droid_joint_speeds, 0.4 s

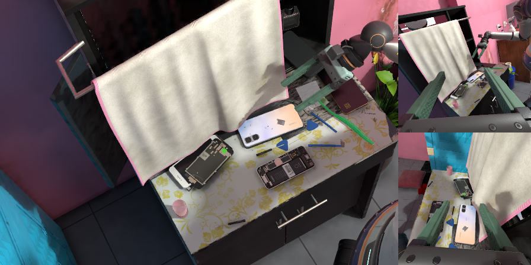R joints -30 39 44 122 -88 68 -51, 371 -365 190, 68 51 -53, 64 -77 8, 60. L joints 23 51 -8 107 134 -71 105, 403 156 350, 5 -100 -7, -97 -3 -24, 80. Torso joints 292. Camera 221 357 1518, 23 -39 -89, -95 -29 -12

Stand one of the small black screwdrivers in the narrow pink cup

[0.33, 0.45, -0.89, 0.06, -0.72, -0.09, 0.89, 0.25, 0.00, 0.00, 0.00, 0.00, 0.00, 0.00, 0.00, 0.00, 0.000]
